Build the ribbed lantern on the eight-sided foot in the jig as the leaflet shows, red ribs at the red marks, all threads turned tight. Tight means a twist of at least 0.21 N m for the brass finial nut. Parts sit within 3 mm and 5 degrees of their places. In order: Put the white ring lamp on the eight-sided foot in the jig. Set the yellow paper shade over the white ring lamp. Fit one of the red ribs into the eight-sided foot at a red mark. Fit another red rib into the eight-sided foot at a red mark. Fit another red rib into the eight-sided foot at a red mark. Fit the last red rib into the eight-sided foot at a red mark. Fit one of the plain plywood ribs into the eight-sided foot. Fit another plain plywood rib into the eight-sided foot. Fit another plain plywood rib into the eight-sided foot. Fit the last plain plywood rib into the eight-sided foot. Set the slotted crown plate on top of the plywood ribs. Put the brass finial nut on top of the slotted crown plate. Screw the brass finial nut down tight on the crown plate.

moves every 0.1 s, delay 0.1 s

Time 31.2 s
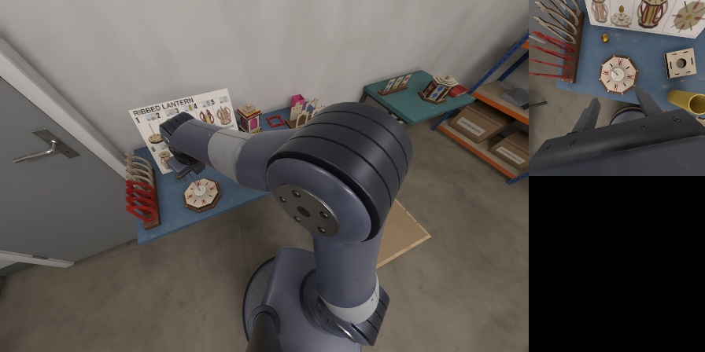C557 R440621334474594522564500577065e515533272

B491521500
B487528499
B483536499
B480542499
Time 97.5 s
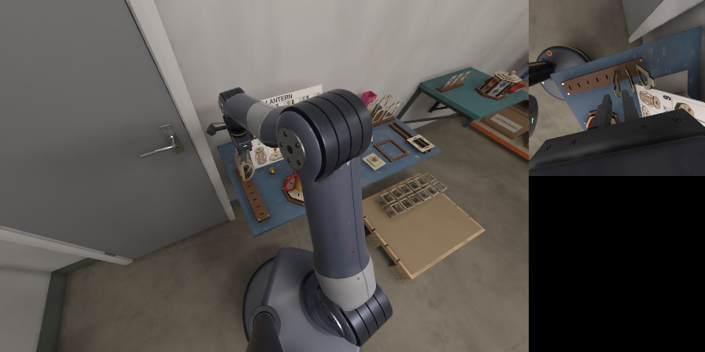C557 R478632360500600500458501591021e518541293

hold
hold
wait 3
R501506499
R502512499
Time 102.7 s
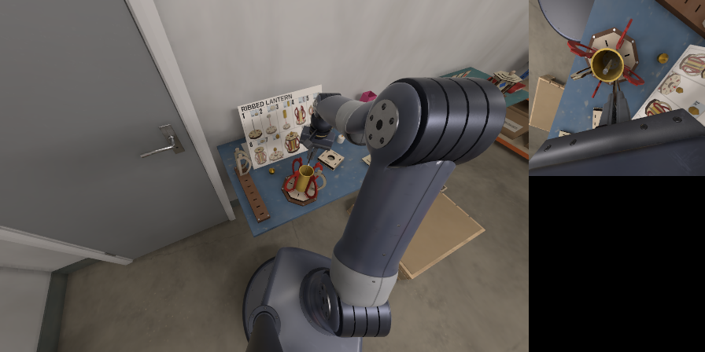C557 R545637364500600501406500534004e546535291

R500505499
R500505499
R501505499
R500506499
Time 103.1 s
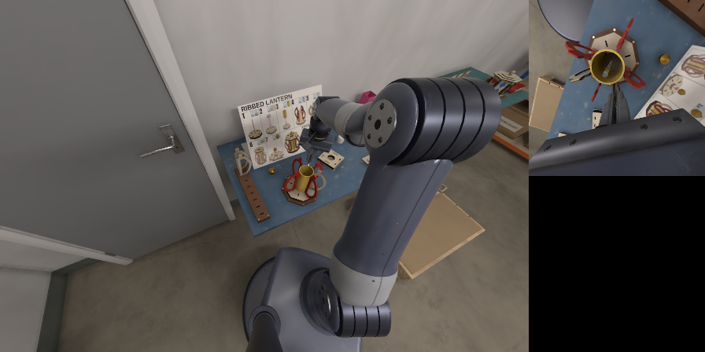C557 R545639364500600501406500534004e546535292

R500506499
R500505499
R501505499
R501505499
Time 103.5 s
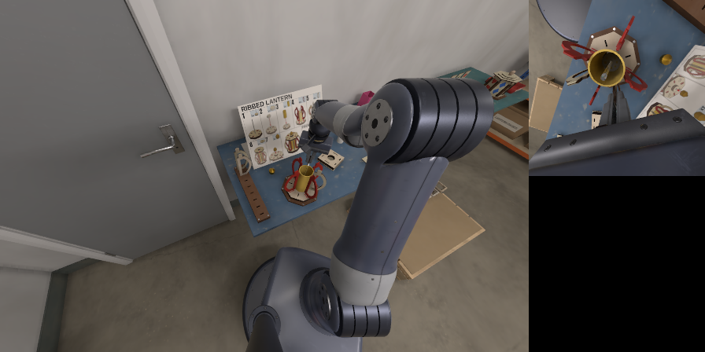C557 R545642364500600501406500534004e546536293

hold
hold
R500501499500500500512
hold
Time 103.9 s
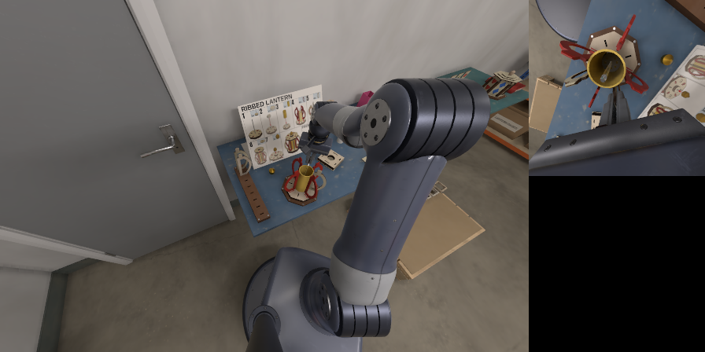C557 R545643364500600501406500534004e546536294

hold
R501499500
hold
R501492499
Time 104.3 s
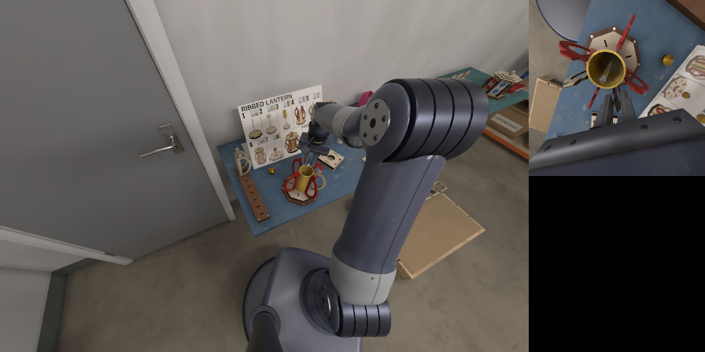C557 R545643364500600500406500534016e546537294

R500482499
R497468500501501500500
R492457501503503501505
R474466503507509503500
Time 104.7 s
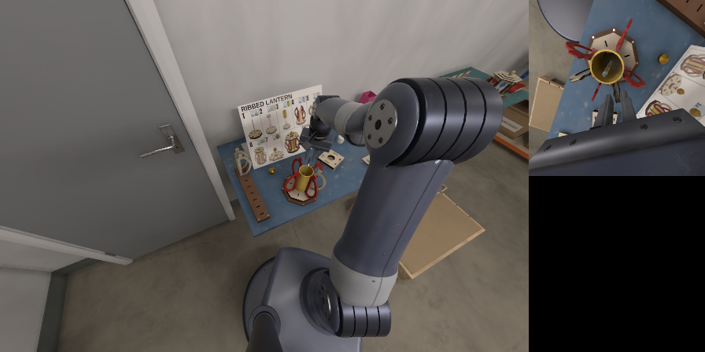C557 R544636364500600501406500535016e545535290

R451486505512515505500
R438499507512519506500
R436501507509520506500
R436502506505520506500
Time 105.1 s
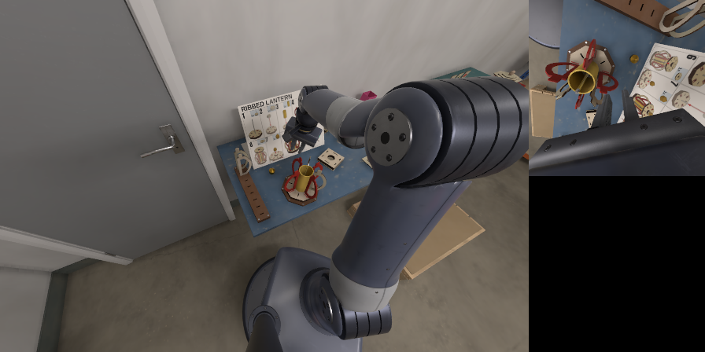C557 R527627366495599516415488551021e540531283

R437502504501520505500
R438502503496520503500
R438502502492520501500
R441502501488519500500
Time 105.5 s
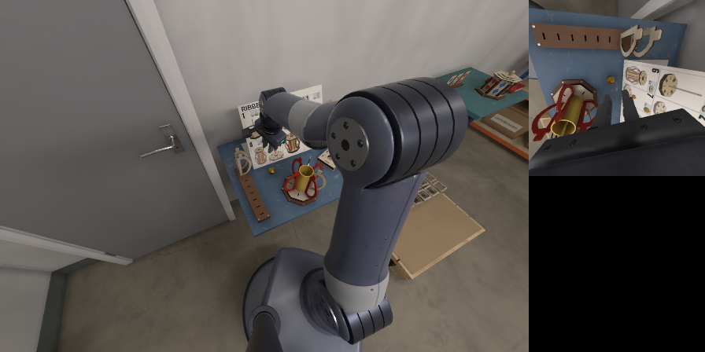C557 R499628368495598519435482574021e530534287

R446502500487518499500
R461506500489513498500
R480510499494507499500
R494508499497503500500
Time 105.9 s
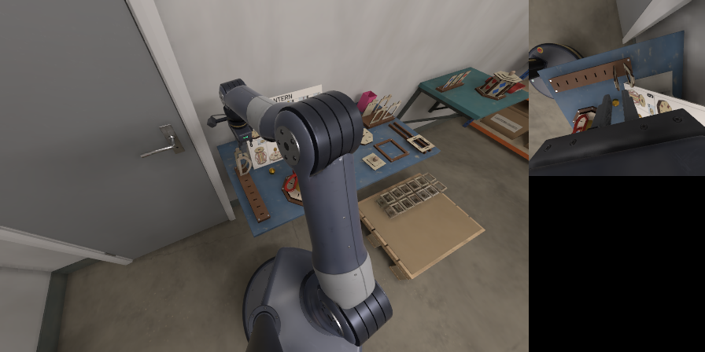C557 R476630369500600502456498590021e517545298

R499503499
hold
hold
hold
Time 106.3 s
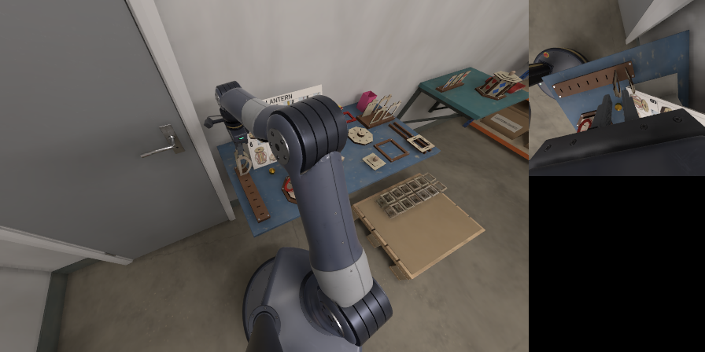C557 R474632369500600500458500591021e515547300

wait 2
R501505498
R502512497
R502518498
R501519499
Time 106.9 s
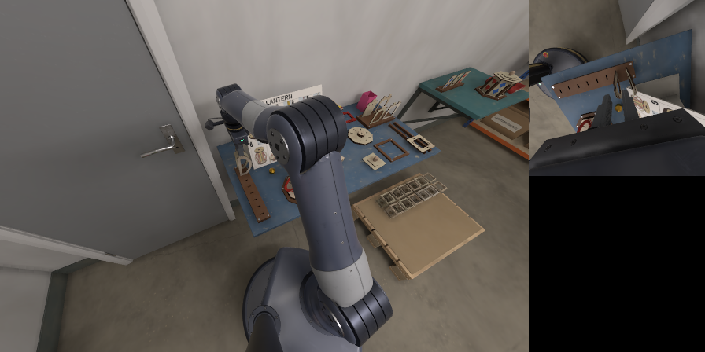C557 R474634368500600500458500591021e515547300

R501517499
R501513499501500500479
R501507499
hold
